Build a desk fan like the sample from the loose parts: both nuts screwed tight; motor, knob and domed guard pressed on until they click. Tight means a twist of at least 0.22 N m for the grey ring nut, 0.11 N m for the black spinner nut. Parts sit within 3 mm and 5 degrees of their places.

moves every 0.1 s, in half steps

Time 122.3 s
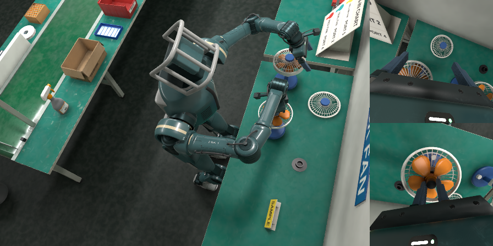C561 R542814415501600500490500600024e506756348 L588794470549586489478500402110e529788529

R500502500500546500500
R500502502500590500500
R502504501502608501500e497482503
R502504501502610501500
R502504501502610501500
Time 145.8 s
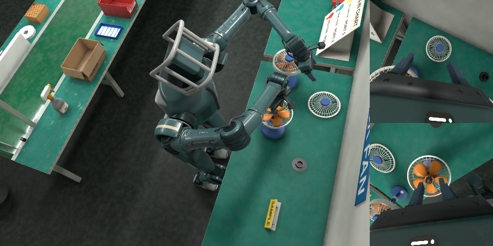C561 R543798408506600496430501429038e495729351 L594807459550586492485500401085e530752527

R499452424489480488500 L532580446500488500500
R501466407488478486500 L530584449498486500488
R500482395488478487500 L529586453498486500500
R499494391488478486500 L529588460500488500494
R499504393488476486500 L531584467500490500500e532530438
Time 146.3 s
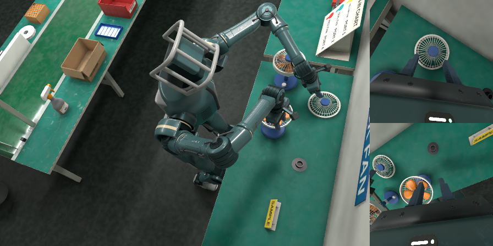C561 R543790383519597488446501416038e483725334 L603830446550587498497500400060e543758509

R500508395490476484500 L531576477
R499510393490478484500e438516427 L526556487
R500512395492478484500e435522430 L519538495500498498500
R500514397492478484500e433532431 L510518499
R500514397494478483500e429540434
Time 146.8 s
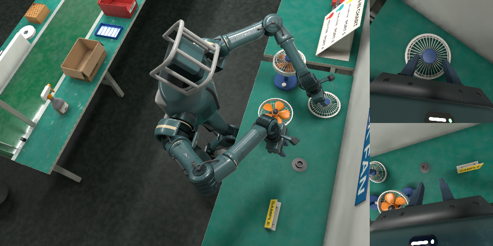C561 R543793355536592487465500406038e467731314 L609843443550587500500500400060e547764500

R499514401494478485500e429542442 L500500502
R500510411494480485500 L500500502
R501508432495486489500
R501506454498490492500
R500504477
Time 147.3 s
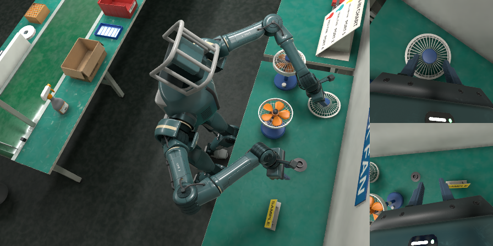C561 R543796336548587490480500402038e452741302 L609843443550586500500500400060e546764501

hold
hold
hold
L511516503
L520530507
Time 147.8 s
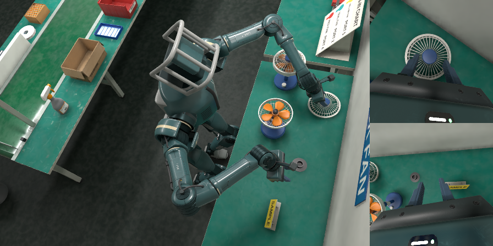C561 R543796334549587491482500402038e451742302 L610844443550586500500500400060e547765500

L522536505
L519530501
L510516499
hold
L500500500500500500500
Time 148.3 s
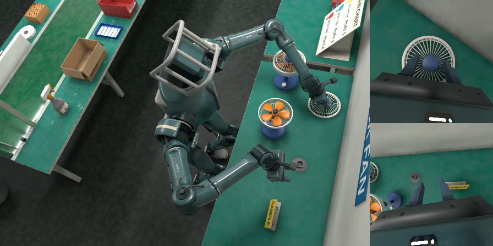C561 R543796334549587491481500402038e451741302 L614850444550586500500500400060e548769498

L500500502500500500470
hold
hold
hold
hold
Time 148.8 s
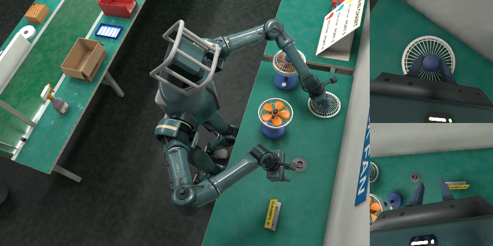C561 R543796334549587491481500402038e451741302 L614850444550587500500500400042e548769498

hold
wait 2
L498478500
L496452499500502500500
L482426494500512500500
L467410494500522502500e483452539
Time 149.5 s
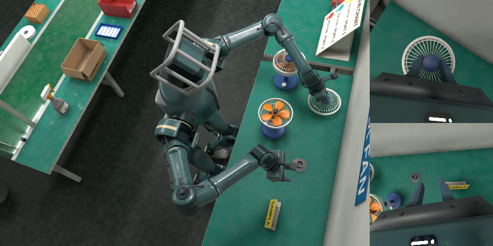C561 R543796334549587491482500402038e451741302 L611839443550586497494500400042e546764501

L456402491500532502500e476448550
L448404489500536500500e472452551
L441404488500538500500
L441404488500538502500
L441404488500540502500
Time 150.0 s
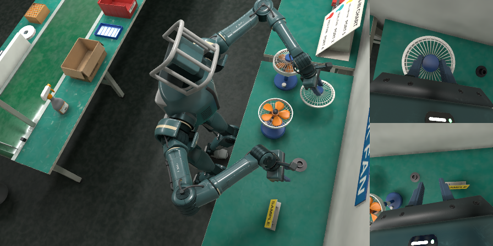C561 R543796334549587491482500402038e451741302 L597813440546587481462500407042e539753515

L439406489500540500500
L435408488500540500500
L429412487500538502500e471474530
L420420486500538502500
L412430486500540500500
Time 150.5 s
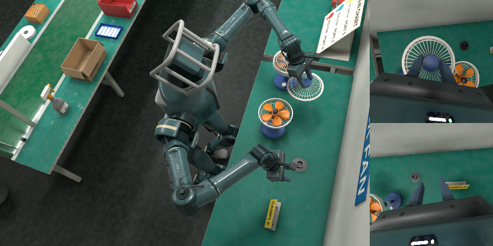C561 R543796334549587491481500402038e451741302 L577790436537587466432500427042e531747524

L401450484500540500500
L392472482500540502500
L388500483500540502500
L389522485500538502500e488508518
L397538485500536502500e493508512
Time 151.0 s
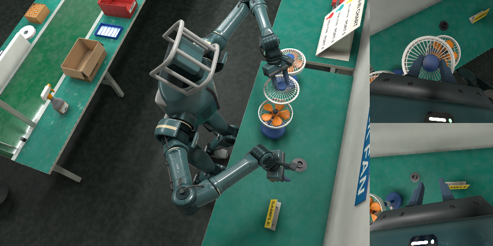C561 R543796334549587491481500402038e451741302 L552787432524587456412500452042e526747529

L414546487500532502500e498510507
L446548491499520502500e501514504
L474542496
L492524500
L498508500500500500500
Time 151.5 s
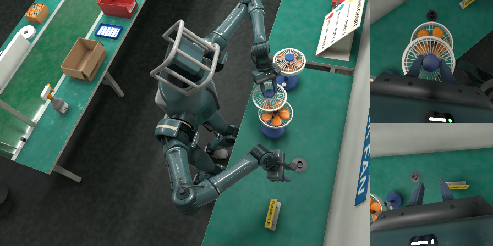C561 R543796334549587491481500402038e451741302 L539797430517587453406500466042e526750530

hold
hold
hold
L506504482
L511508464
L517512444501500498500
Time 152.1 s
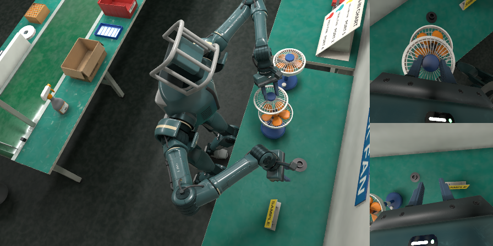C561 R543796334549587491481500402038e451741302 L541799425517587453406500466042e529749527

L520514435
L518514442
L514512457500500498500
L509514477
L502518493
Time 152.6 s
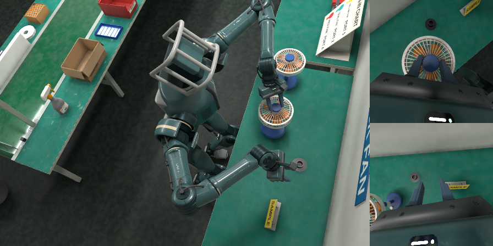C561 R543796334549587491481500402038e451741302 L545803414519587454406502466042e537745513

L500518500e501500498
L500514502
L500510500
L500512500
L500512500
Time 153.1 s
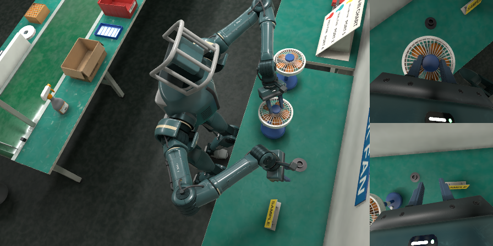C561 R543796334549587491481500402038e451741302 L545806414518587454406502466042e538746513

L500514502
hold
hold
L500506500
L500502500502500500516
hold
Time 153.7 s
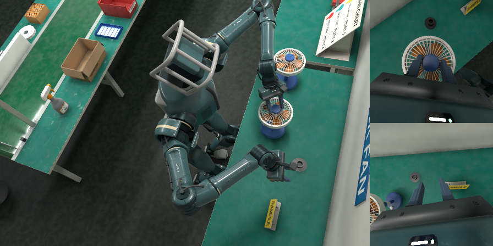C561 R543796334549587491481500402038e451741302 L545806414518586453406501466046e538747513

hold
hold
L499496502
L496482509
L494464518500500500507
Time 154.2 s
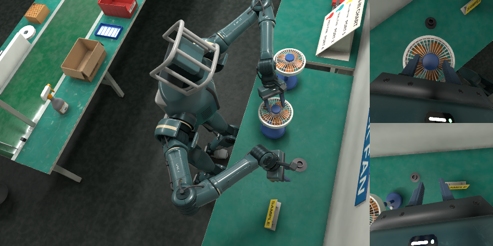C561 R543796334549587491481500402038e451741302 L544804415518587453406502466058e537746514

L491442529
L487426536500500500515
L487420536
L488426534502500500506e469480531
L492442525
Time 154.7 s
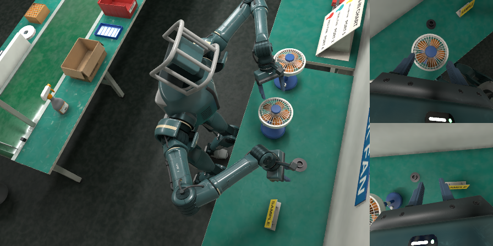C561 R543796334549587491482500402038e451741302 L541785424519586453406502466080e529743523

L494460516
L498480509
hold
hold
hold
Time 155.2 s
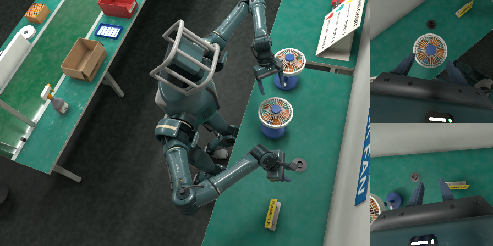C561 R543796334549587491481500402038e451741302 L540781425518587454406502466080e527742525

hold
hold
hold
hold
hold
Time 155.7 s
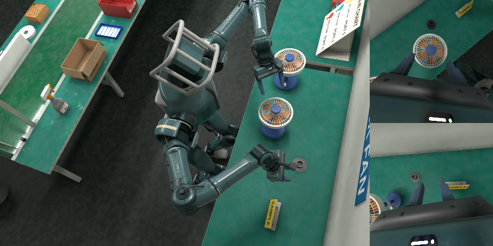C561 R543796334549587491481500402038e451741302 L540781425518587454406502466080e527742525

done
